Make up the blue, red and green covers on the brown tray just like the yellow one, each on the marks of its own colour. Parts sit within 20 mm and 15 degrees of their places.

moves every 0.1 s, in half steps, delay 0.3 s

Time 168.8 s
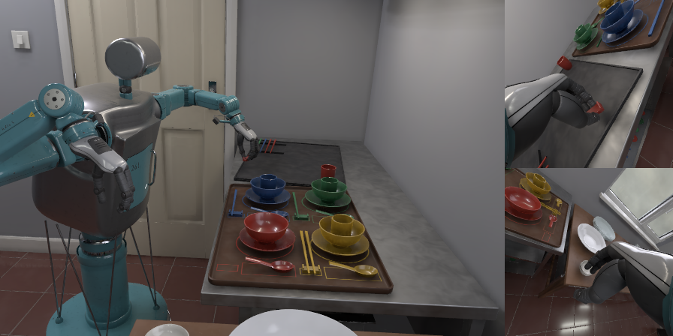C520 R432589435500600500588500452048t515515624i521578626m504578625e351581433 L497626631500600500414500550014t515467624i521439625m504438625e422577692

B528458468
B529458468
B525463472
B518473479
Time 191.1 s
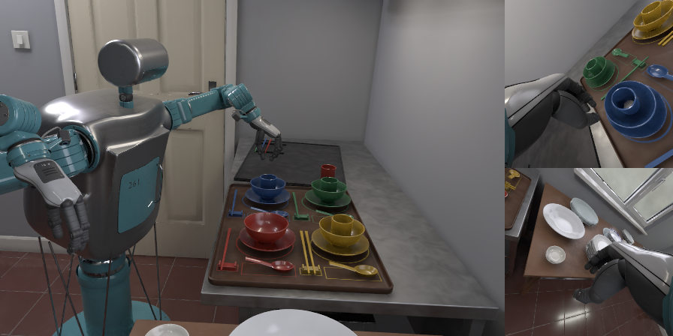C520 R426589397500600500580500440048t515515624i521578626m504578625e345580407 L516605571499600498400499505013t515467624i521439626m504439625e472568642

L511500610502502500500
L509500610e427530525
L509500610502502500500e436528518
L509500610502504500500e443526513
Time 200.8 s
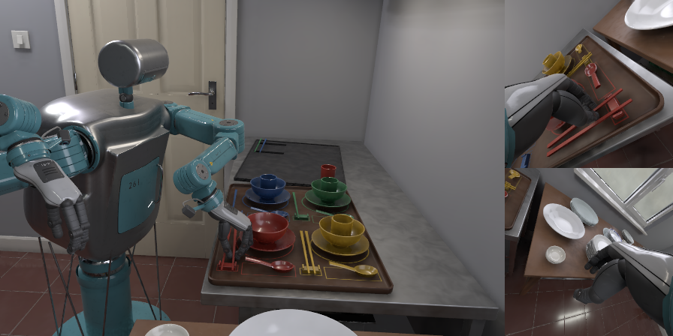C520 R426589397500600500580500440048t515515624i521578626m504578625e345581407 L495635462500600497400500493004t515464625i521446625m504445625e485579533

L515412546500508500500t500503500e526426549
L521428570502508500500i500496500e533426572
L528456589502506502500e538442589
L531478598500506502500e540466601
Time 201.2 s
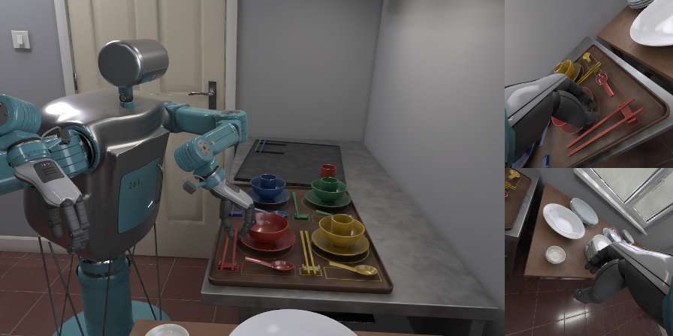C520 R426589397500600500580500440048t515515624i521578626m504578625e345581407 L495619465500600498400500496009t515466625i521443625m504442625e487570537

L532492602500506500500e537484608
L532498604502506500500
L532500604502508502500
L532502604502508502500
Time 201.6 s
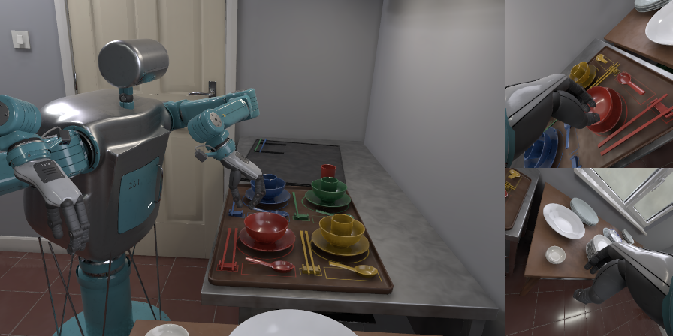C520 R426589397500600500580500440048t515515624i521578626m504578625e345581407 L501608483500600498400500501013t515468625i521439625m504439625e495558555

L532500604502506500500e505506615
L532500604502506500500e494502618
L534500602502506500500
L532500604500506500500
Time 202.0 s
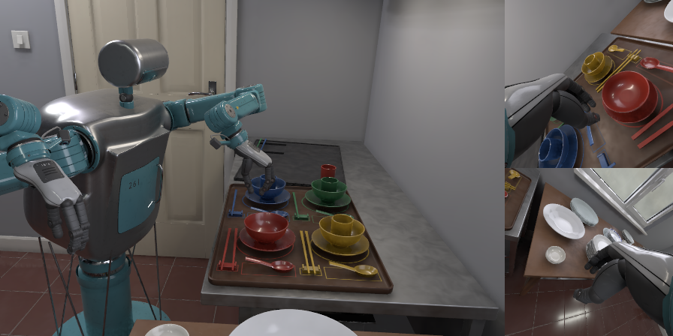C520 R426589397500600500580500440048t515515624i521578626m504578625e345581407 L508608505500600498400500507013t515468625i521439625m504439625e500559579

L532502604500506502500
L532500604502508502500
L532500604502508500500
L532500604502506500500
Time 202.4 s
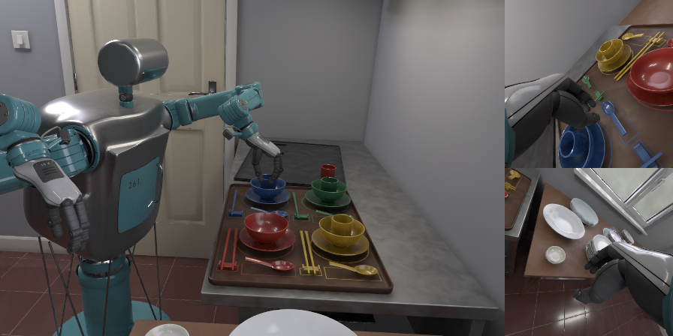C520 R426589397500600500580500440048t515515624i521578626m504578625e345581407 L514608527500600498401500511013t515468625i521439625m504439625e497561604

L532500604500506500500
L534500602500506500500
L532500604502506500500
L532500604502508500500
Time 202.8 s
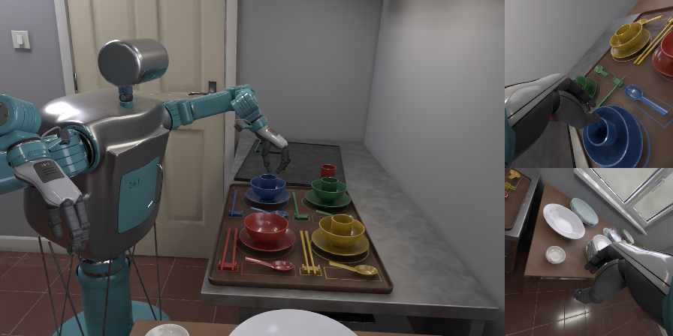C520 R426589397500600500580500440048t515515624i521578626m504578625e345581407 L521608549500600499401500517013t515468625i521439625m504439625e487566627

L532500604500508500500
L532500604500506500500
L532500604502506500500
L532500604502508500500
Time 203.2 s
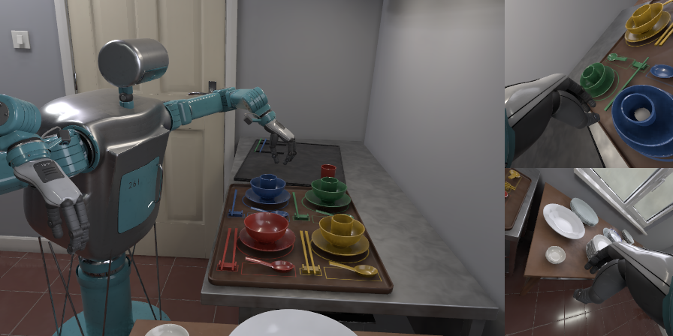C520 R426589397500600500580500440048t515515624i521578626m504578625e345581407 L528608572500600499402500522013t515468625i521439625m504439625e472571642

L532500604502508500500
L534500604502506498500
L532500602502506498500
L532502602500508500500
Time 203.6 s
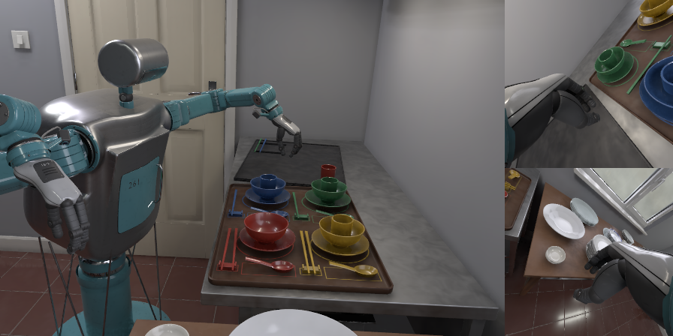C520 R426589397500600500580500440048t515515624i521578626m504578625e345581407 L535608594499600500404499527013t515468625i521439625m504439625e460574650

L532506604500508500500
L532512604502508500500
L532520602502508500500
L531528598502506500500
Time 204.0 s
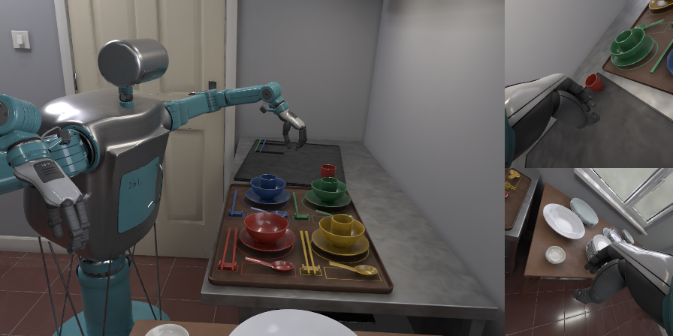C520 R426589397500600500580500440048t515515624i521578626m504578625e345581407 L542608616500600500405500532013t515468625i521439625m504439625e455575652

L528542589502506500500
L524554577502506498500
L516560552502506498500
L508556529502504500500
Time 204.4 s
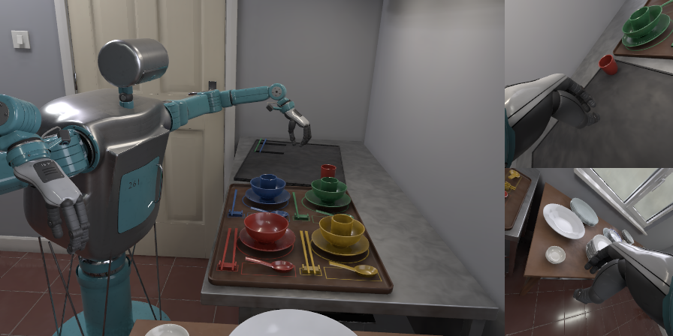C520 R426589397500600500580500440048t515515624i521578626m504578625e345581407 L549612638499600500407500537013t515468625i521439625m504439625e457575651

L504536512502502500500
hold
L500500500
hold
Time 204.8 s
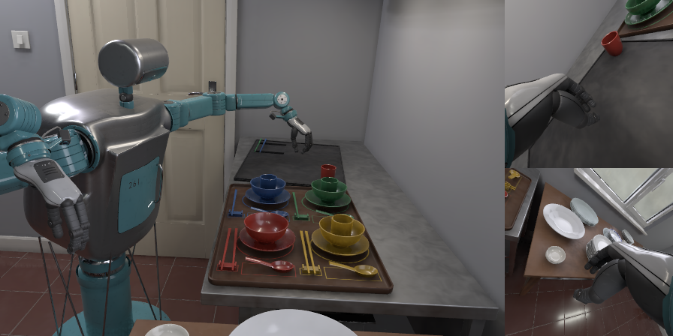C520 R426589397500600500580500440048t515515624i521578626m504578625e345581407 L552623650500600500409500541013t515468625i521439625m504439625e462577649

hold
B500500505
B500500518
B499500535
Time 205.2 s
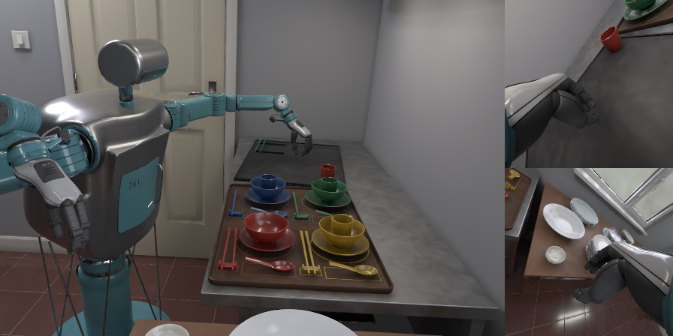C520 R426589397500600500580500440048t515515624i521578626m504578625e345581407 L552625650500600501409500541013t515468625i521439625m504439625e462577649

B499501550
B500501558
B500500560
B500499555
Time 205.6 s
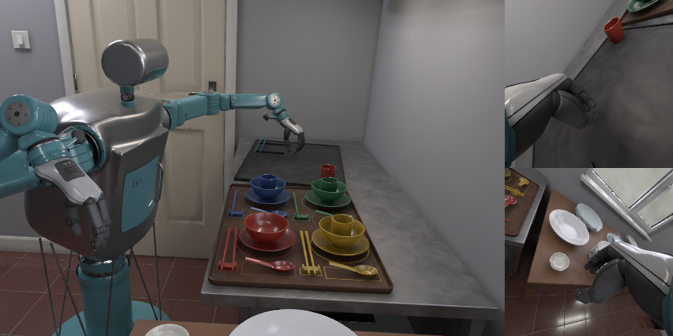C520 R436589401500600500584500446048t515515624i521578626m504578625e352581405 L543625663500600501406500534013t515468625i521439625m504439625e455577653

B500500543
B500500526
hold
hold
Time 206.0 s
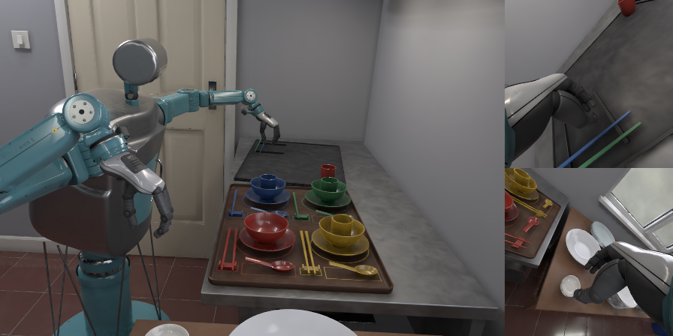C520 R458589413500600500592500462048t515515624i521578626m504578625e376581402 L517625689500600501401500517013t515468625i521439625m504439625e432577665

hold
hold
hold
hold
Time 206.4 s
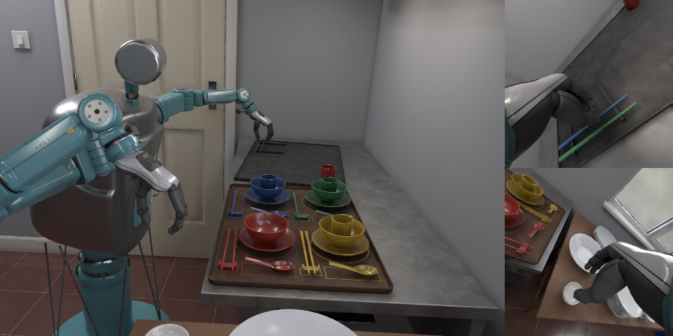C520 R461589415500600500594500465048t515515624i521578626m504578625e382581402 L513625693500600501401500514013t515468625i521439625m504439625e426577667

L500518498
L500536498
L500540498
L500530498t500496500i500502500m500502501
L500518500t500494500i500505500m500504501
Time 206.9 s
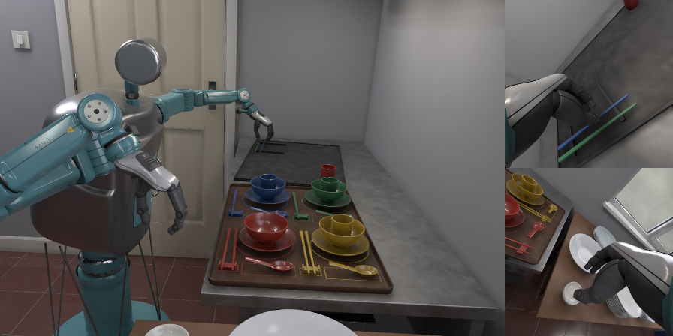C520 R461589415500600500594500465048t515515624i521578626m504578625e381581402 L513626693500600501401500514013t515468625i521439625m504439625e426577667

L500510500t500494500m500505500
Lt500494500i500505500m500506500
Lt500495500i500505500m500506500
Lt500499500i500503500m500501500
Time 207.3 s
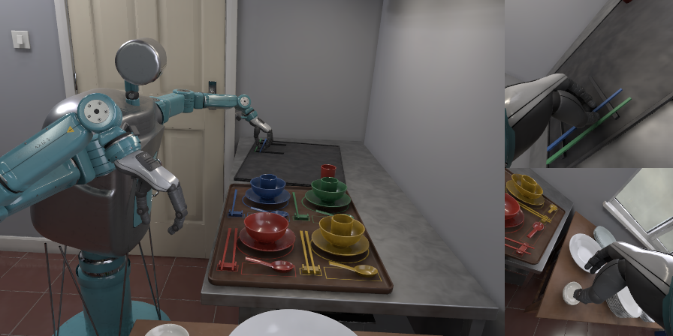C520 R461589415500600500594500465048t515515624i521578626m504578625e381581402 L513633693500600501401500514009t515465625i521441625m504441626e426578667

Lt501495498i500502499m500501499
L500496500t501490496i500504498m500502498
L500486500t501487495i499506497m500503498
L500464500t501489496
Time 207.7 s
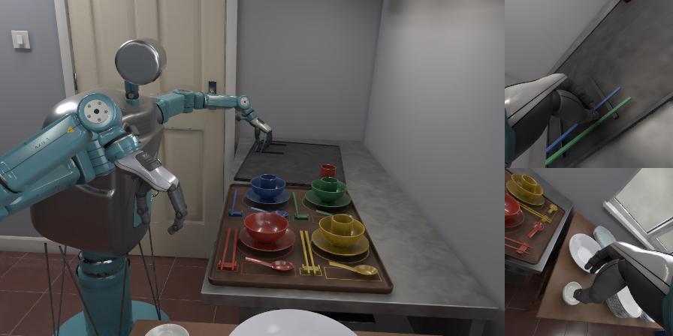C520 R461589415500600500594500465048t515515624i521578626m504578625e381581402 L513633693500600501401500514002t515462626i521445626m504445626e426578667

L500448500t501489496i499508497m501505497
L500462500
L500486502
hold
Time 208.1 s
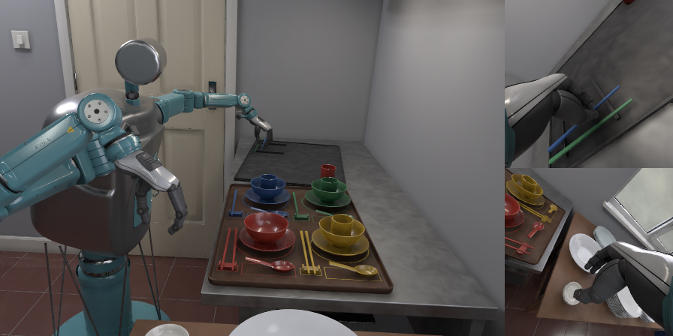C520 R461589415500600500594500465048t515515624i521578626m504578625e381581402 L513630693500600501401500514001t515460624i521445625m504444626e426578667

L500500500
hold
hold
L498474484
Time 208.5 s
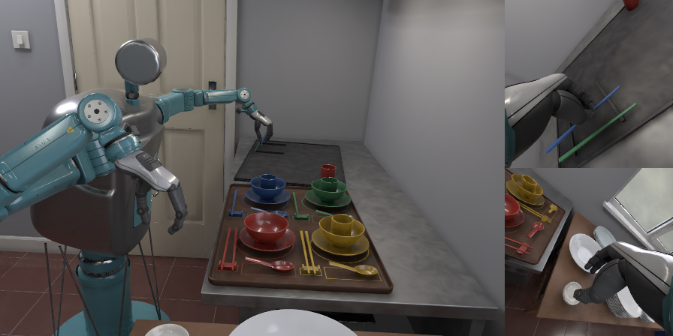C520 R461589415500600500594500465048t515515624i521578626m504578625e381581402 L513625693500600501401500514000t515460624i521445625m505445625e426577667

L495448461498500500500
L491442430
L490456406498498500500
L488472394
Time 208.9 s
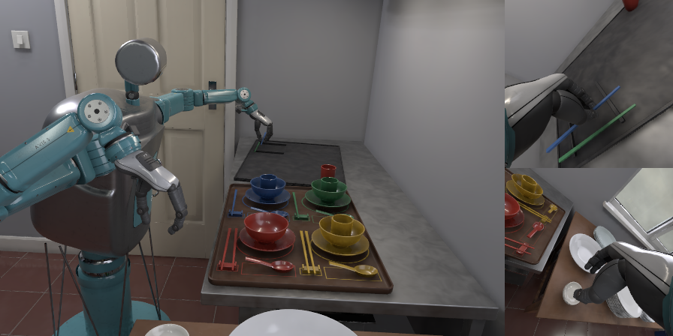C520 R461589415500600500594500465048t515515624i521578626m504578625e381581402 L513623692500600501401500514001t515461624i521445625m505445625e425577667

L486482389498498502500
L486490387498498502500
L487494385
L487496385498498500500
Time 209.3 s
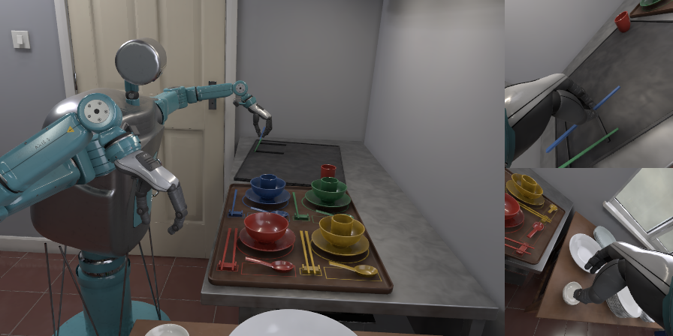C520 R461589415500600500594500465048t515515624i521578626m504578625e381581402 L511613673501600500401501513000t515460624i521445625m505445625e417575668

L487498385
L487500385498498502500
L487500385496498501500
L489500386
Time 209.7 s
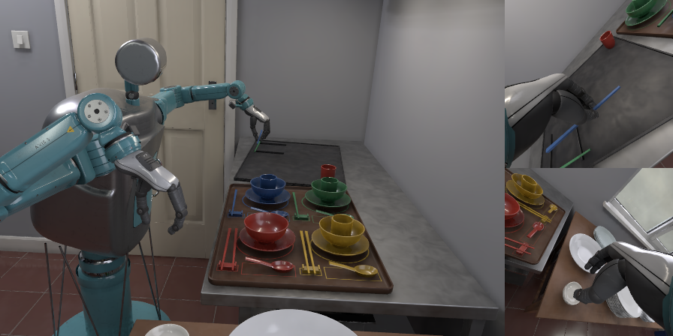C520 R461589415500600500594500465048t515515624i521578626m504578625e381581402 L508612649500600500401500511000t515460624i521445625m505445625e415575668

L488500388498498500500
L486500387e566496488
L487500385498498502500e575494484
L487498385e586490475
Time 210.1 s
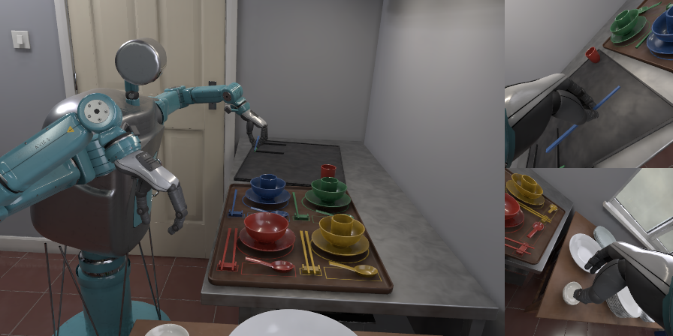C520 R461589415500600500594500465048t515515624i521578626m504578625e381581402 L505612625500600498401500510000t515460624i521445625m505445625e421575668

L486502387498498500500
L486500387498498500500
L487500385
L487500385498498502500
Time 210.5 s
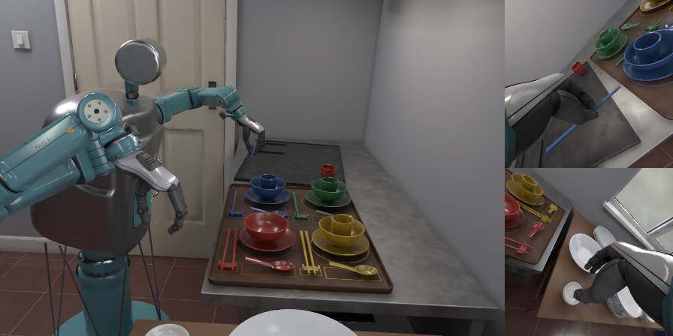C520 R461589415500600500594500465048t515515624i521578626m504578625e381581402 L502612601500600498400500509000t515460624i521445625m505445625e437574664

L486500387e600482412
L486500387498498500500
L489500386
L487506385498498500500
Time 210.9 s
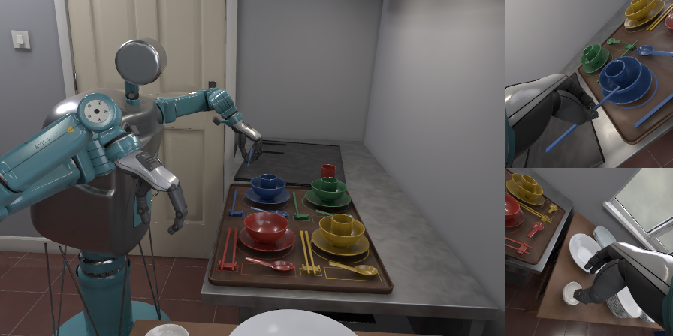C520 R461589415500600500594500465048t515515624i521578626m504578625e381581402 L500612576500600497400500508000t515460624i521445625m505445625e459573651

L486514389498498500500
L487536399498498500500e546510393
L491562416
L495578445498498500500
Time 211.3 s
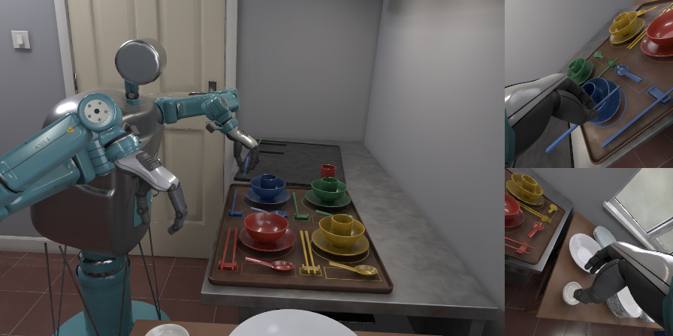C520 R461589415500600500594500465048t515515624i521578626m504578625e381580402 L497612552500600496400500506000t515460624i521445625m505445625e477570629

L498582471
L497568490
L498550498e499524496
L500526500
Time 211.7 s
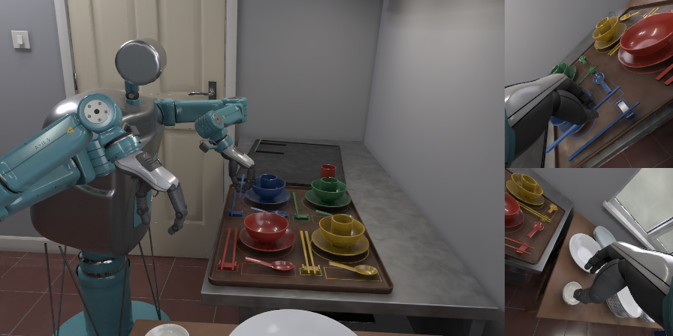C520 R461589415500600500594500465048t515515624i521578626m504578625e381581402 L495624535500600495400500504000t515460624i521445625m505445625e485576610

hold
L500500500
hold
hold
